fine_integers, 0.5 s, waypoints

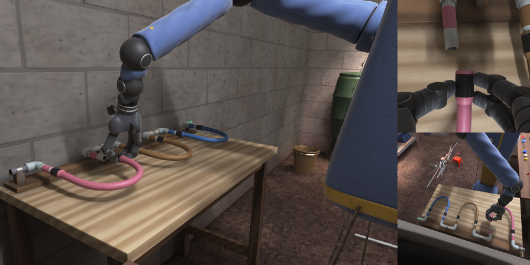R 803 226 71, 34 -7 -94, 2 -100 8, 20, tips 0 -21 175, 15 21 178, -15 22 178. Base. Camera -27 760 395, 65 -72 -24, -74 -67 4
80336,22551,7115,30199,573,5334,2000,0,-2089,17544,1517,2132,17786,-1517,2190,17776,0,0,0

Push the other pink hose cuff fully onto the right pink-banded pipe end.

82353,23780,7111,30352,2974,5564,589,0,234,16488,1517,178,17054,-1517,196,16976,-10,0,-3
